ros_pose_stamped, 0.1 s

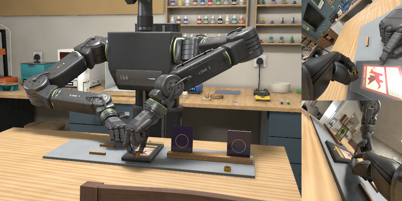R 459 84 5, 32 32 -89, 63 63 45, 0, tips 28 65 79, 24 92 102, 4 34 54, -8 32 50, -19 31 46. L 552 163 38, -1 2 -100, -72 70 2, 9, tips 14 -29 104, 20 -50 105, 6 -51 105, -8 -33 49, -18 -33 44. Base. Camera 1484 536 354, -93 -33 -17, -34 94 0
right_pose: {position: {x: 0.4589, y: 0.0841, z: 0.0047}, orientation: {x: 0.373, y: 0.898, z: 0.216, w: 0.087}}
right_gripper: {position: 0.0000}
right_thumb: {thumb_x: 0.0277, thumb_y: 0.0655, thumb_z: 0.0795}
right_index: {index_x: 0.0240, index_y: 0.0923, index_z: 0.1018}
right_middle: {middle_x: 0.0043, middle_y: 0.0340, middle_z: 0.0538}
right_ring: {ring_x: -0.0080, ring_y: 0.0319, ring_z: 0.0497}
right_little: {little_x: -0.0186, little_y: 0.0312, little_z: 0.0460}
left_pose: {position: {x: 0.5524, y: 0.1630, z: 0.0375}, orientation: {x: 0.388, y: -0.921, z: -0.011, w: 0.002}}
left_gripper: {position: 0.0092}
left_thumb: {thumb_x: 0.0139, thumb_y: -0.0286, thumb_z: 0.1040}
left_index: {index_x: 0.0201, index_y: -0.0496, index_z: 0.1052}
left_middle: {middle_x: 0.0056, middle_y: -0.0513, middle_z: 0.1048}
left_ring: {ring_x: -0.0078, ring_y: -0.0334, ring_z: 0.0489}
left_little: {little_x: -0.0177, little_y: -0.0328, little_z: 0.0440}
base: {forward: 0.0000, left: 0.0000, turn_left: 0.000}

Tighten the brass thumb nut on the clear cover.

right_pose: {position: {x: 0.4593, y: 0.0838, z: -0.0007}, orientation: {x: 0.375, y: 0.900, z: 0.206, w: 0.085}}
right_thumb: {thumb_x: 0.0273, thumb_y: 0.0661, thumb_z: 0.0791}
right_index: {index_x: 0.0221, index_y: 0.0771, index_z: 0.1058}
right_middle: {middle_x: 0.0043, middle_y: 0.0340, middle_z: 0.0537}
right_ring: {ring_x: -0.0082, ring_y: 0.0314, ring_z: 0.0504}
right_little: {little_x: -0.0185, little_y: 0.0312, little_z: 0.0459}
left_pose: {position: {x: 0.5539, y: 0.1643, z: 0.0367}, orientation: {x: 0.171, y: -0.985, z: -0.006, w: 0.000}}
left_gripper: {position: 0.0000}
left_thumb: {thumb_x: 0.0144, thumb_y: -0.0461, thumb_z: 0.0971}
left_index: {index_x: 0.0181, index_y: -0.0397, index_z: 0.1013}
left_middle: {middle_x: 0.0049, middle_y: -0.0430, middle_z: 0.1016}
left_ring: {ring_x: -0.0088, ring_y: -0.0344, ring_z: 0.0481}
left_little: {little_x: -0.0176, little_y: -0.0338, little_z: 0.0432}
base: {forward: -0.0001, left: 0.0001, turn_left: 0.000}
